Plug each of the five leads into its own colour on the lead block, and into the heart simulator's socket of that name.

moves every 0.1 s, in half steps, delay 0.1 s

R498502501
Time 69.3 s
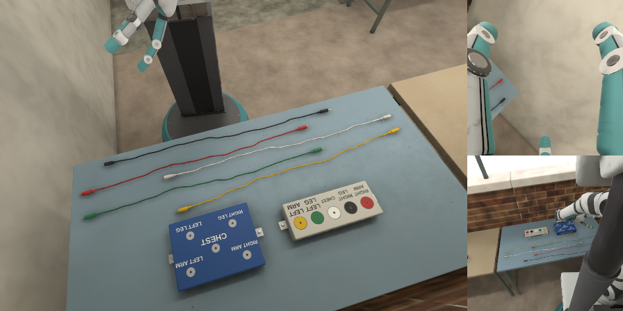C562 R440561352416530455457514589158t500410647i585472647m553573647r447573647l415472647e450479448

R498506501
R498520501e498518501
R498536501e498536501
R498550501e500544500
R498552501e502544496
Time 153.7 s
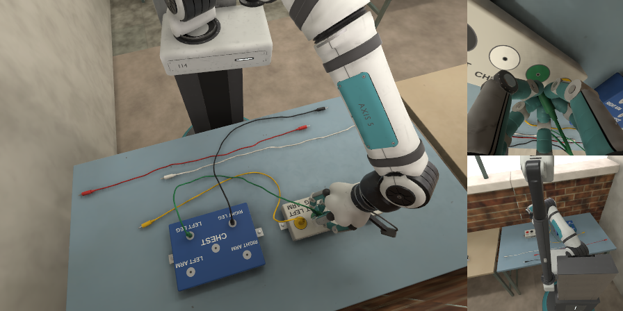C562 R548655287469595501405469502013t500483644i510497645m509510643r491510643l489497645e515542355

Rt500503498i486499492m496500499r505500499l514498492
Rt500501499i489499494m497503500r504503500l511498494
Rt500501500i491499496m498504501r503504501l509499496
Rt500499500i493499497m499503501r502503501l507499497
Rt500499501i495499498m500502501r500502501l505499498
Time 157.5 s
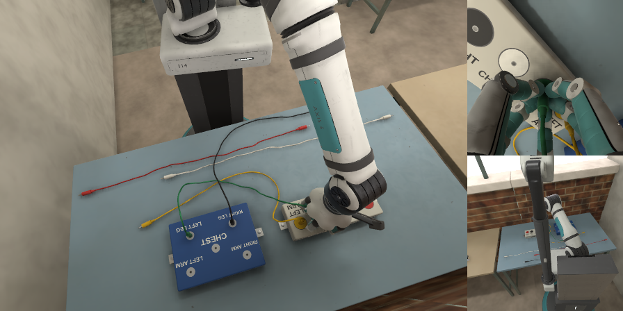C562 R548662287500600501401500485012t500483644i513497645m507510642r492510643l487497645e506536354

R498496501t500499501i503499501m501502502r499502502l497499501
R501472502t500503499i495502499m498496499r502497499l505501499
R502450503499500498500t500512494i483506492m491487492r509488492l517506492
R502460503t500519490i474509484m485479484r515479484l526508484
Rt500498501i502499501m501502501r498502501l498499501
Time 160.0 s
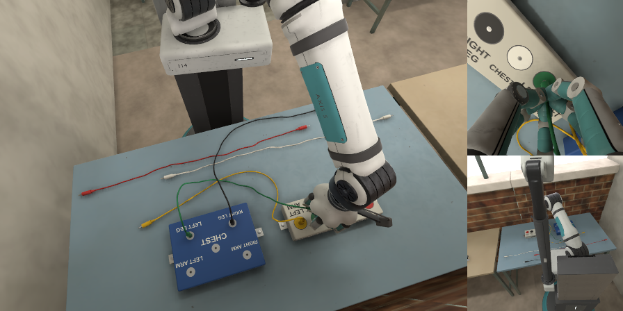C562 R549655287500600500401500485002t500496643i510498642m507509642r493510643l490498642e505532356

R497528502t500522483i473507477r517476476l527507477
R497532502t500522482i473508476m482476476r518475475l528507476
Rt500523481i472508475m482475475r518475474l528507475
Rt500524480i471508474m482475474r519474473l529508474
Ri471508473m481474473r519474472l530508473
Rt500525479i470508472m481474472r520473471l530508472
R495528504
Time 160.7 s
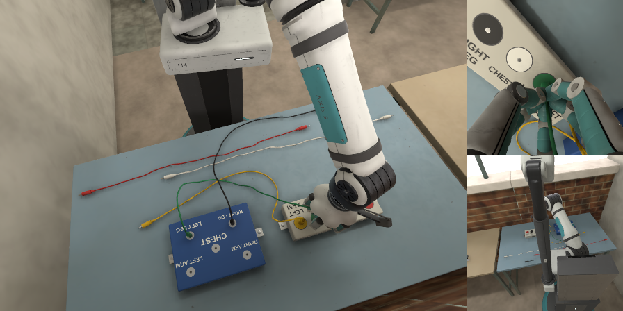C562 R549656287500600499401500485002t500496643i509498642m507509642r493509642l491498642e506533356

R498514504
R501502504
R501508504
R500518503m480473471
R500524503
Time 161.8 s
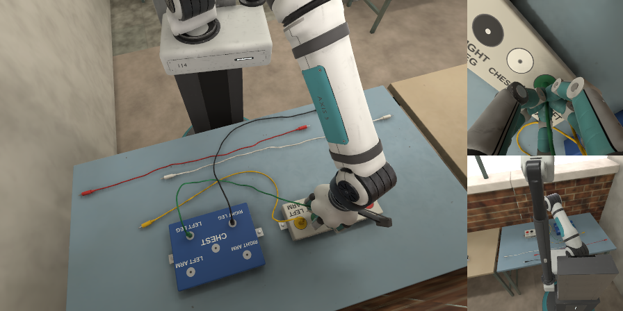C562 R549657287500600500401500485002t500496644i509498642m507509642r494510643l491499642e506533356

R498516501
R498520501
R500524503
hold
hold
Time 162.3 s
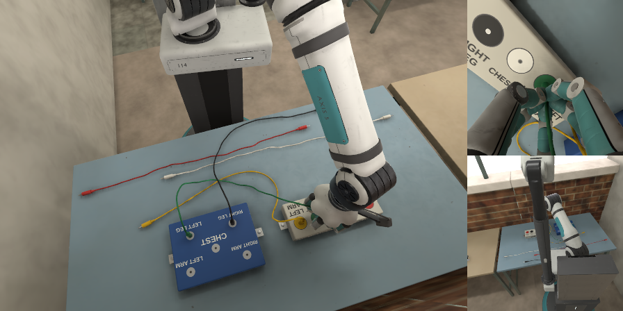C562 R549657287500600500401500485002t500496644i509498642m507509642r493510642l491499641e506533356

R497512502
R497500502m481474471r519473471
R497498502t500515487i479506483m486481482r514480482l521504483
Rt500495498i498499498m498497497r502496497l502498498
Rt500481502i513494504m507510503r493509503l486494504
Rt500480503i514495504m509513504r491512504l485494504
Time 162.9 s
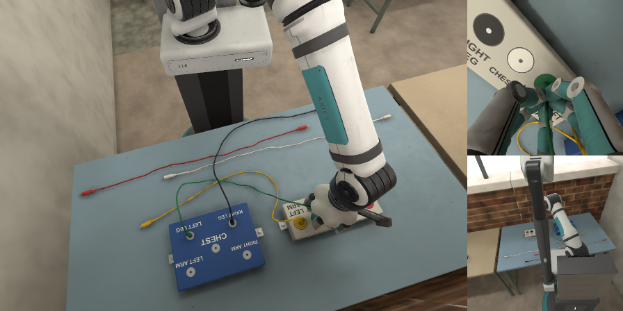C562 R549657287500600500401500485003t500494643i510497642m507509642r493509643l490498642e506533356

Rt500485504i512497504m509514505r491513505l488496504
Rm504506502r495506502l494498502
Rm501501501r499502501
R498498501
R498490501
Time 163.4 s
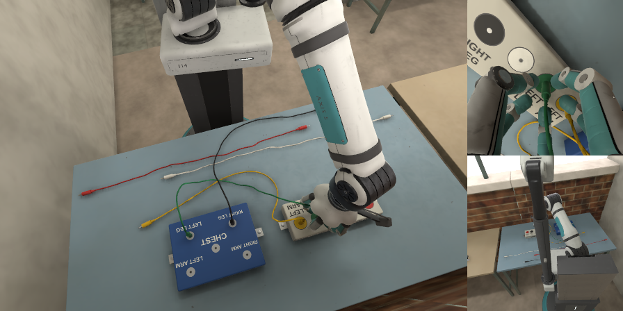C562 R549656287500600500401500485036t500474647i524492647m515522647r484521647l476492646e506533356

R498480501
R503470500
R508462501
R517462499
R522470498
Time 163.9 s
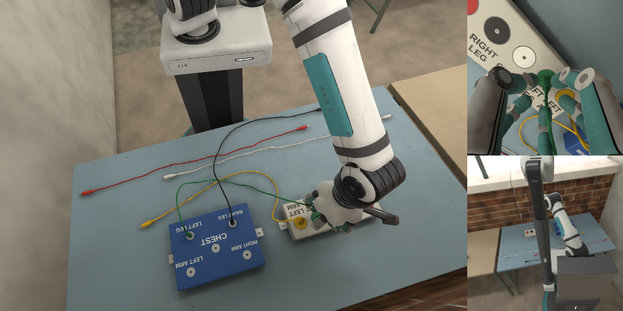C562 R550650287500600500401500485036t500474647i524492647m515521647r485521647l476492646e505530358

R514486499
R506496501
hold
hold
hold
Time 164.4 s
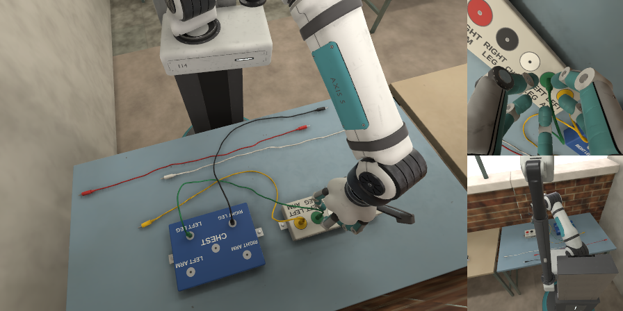C562 R554646287500600500401500485036t500474647i524492647m515521647r485521647l476492646e506530359

hold
hold
R504490512495500497500
R515478526488500491500
R536474548487498490500
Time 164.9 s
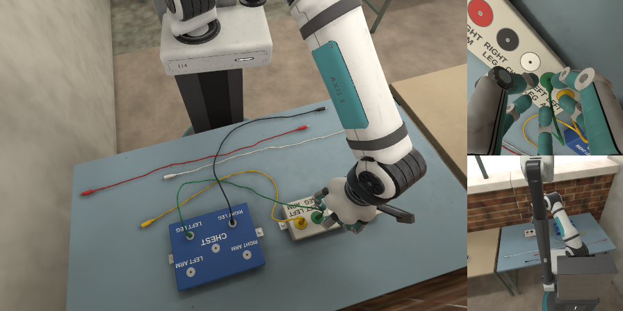C562 R554645287501600499401501485036t500474647i524492647m515521647r485521647l476492646e506528360

R549478566489498489500
R560484580490498490500
R567488588493496491500
R569496591497496492500
R568500589499496493500
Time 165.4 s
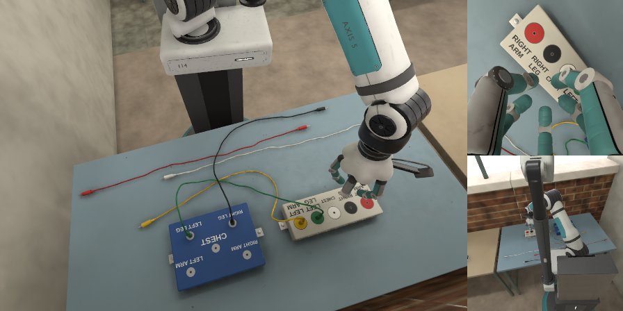C562 R569640305510599489402508482036t500474647i524492647m515521647r485521647l476492646e507518373

R569502588499496493500
R569504588501496494500
R569508588503496495500
R568512586
R568514586505496496500
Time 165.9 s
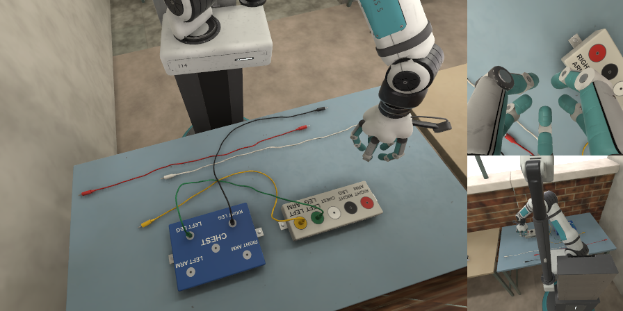C562 R588640328516598489403513479036t500474647i524492647m515521647r485521647l476492646e513516383

R569516588
R568522586504496499500
R567526585506496501500
R566532583507496502500
R566538583507496505500
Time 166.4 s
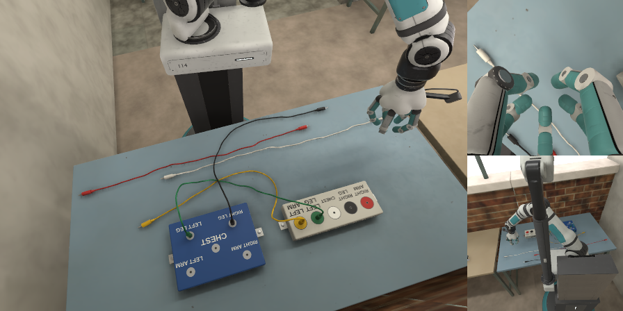C562 R605645350517598492404515476036t500474647i524492647m515521647r485521647l476492646e524521390

R565548579506498508500
R559558571506498508500
R546564558507498509500
R532566541506498511500
R519556524503498508500
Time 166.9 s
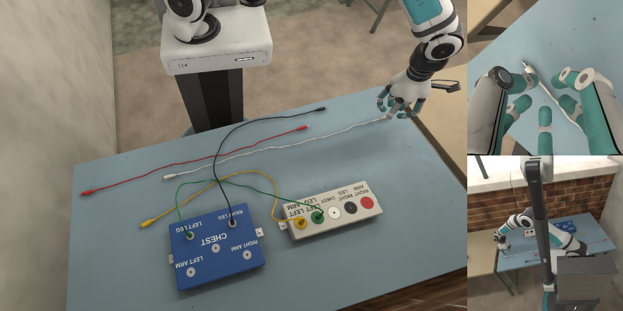C562 R623659372509600499404508474036t500474647i524492647m515521647r485521647l476492646e539536396

R507542509502498506500
R500522503
R498510501
hold
hold
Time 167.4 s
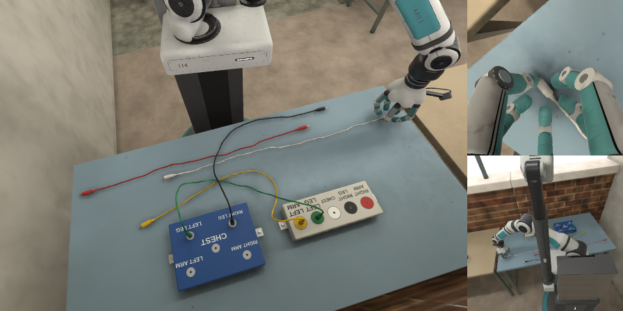C562 R625668375504600501404504473036t500474647i524492647m515521647r485521647l476492646e544545396

R497508500502502499500
R497516500
R498518501
R500514500
R497510500
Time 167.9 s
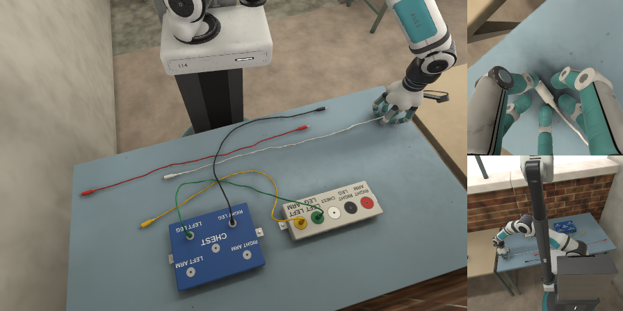C562 R626671375504600501403504474036t500474647i524492647m515521647r485521647l476492646e545547396

R497508500
hold
hold
Rt500501499
hold
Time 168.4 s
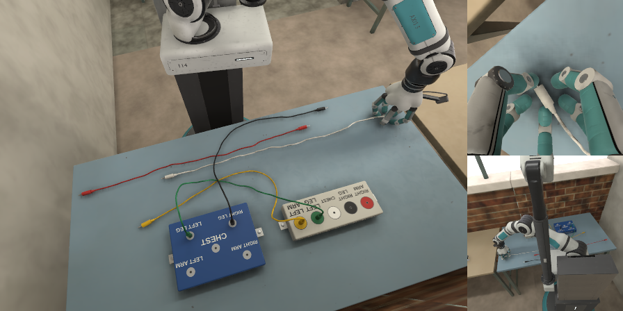C562 R626672375504600501403504474035t500474647i524492647m515520647r485521647l476492646e545547396

hold
hold
hold
Rm500501500
Rt500500501
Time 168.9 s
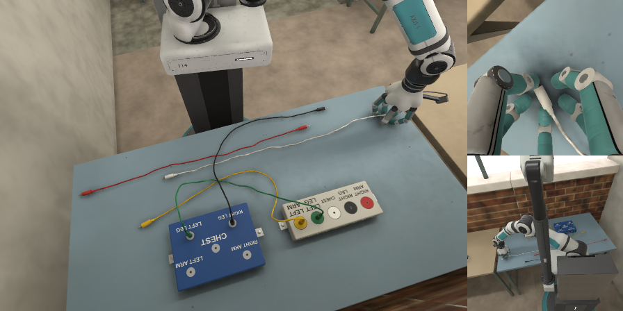C562 R626672375504600501403504474035t500475646i524492647m515520647r485521647l476492646e545548396

Ri498500500m499499500r501499500l501500500
Rt500499500i495501500m497497500r503496500l504501500
Rt500499500i495502500
Ri495502500m497496500r503496500l504502500
Ri495502500m497496500r503496500l504502500
Ri495502500m497496500r500501500l504502500
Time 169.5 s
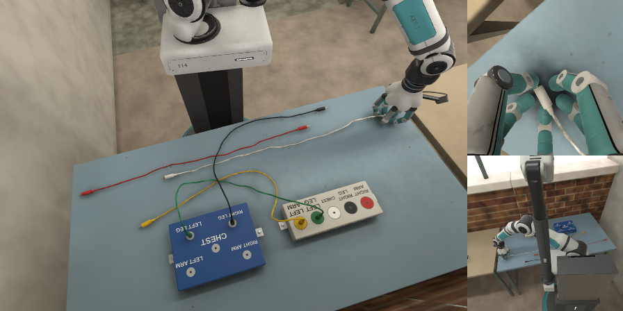C562 R625672375504600501403504474030t500474646i520494647m513518646r487517647l479493646e545548396

Ri494502500m497496500r499501500l505501500
Ri494502499m497496500l505501500
Ri494502499m501500500l505501500
Ri494502500m501501500l505502500
Rt500501500i499500500m500499500r501500500l501501499
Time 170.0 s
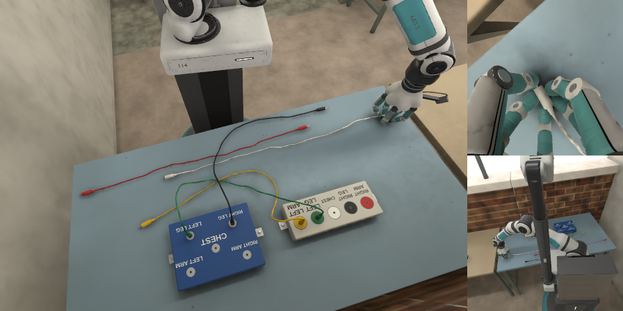C562 R626672375504600501403504474026t500474647i512496647m509513647r487517646l485495647e545548396

Ri499500499m498498500r501499500l502500499
Rl502500498
R497494500m499498499
R498484501
R498484501
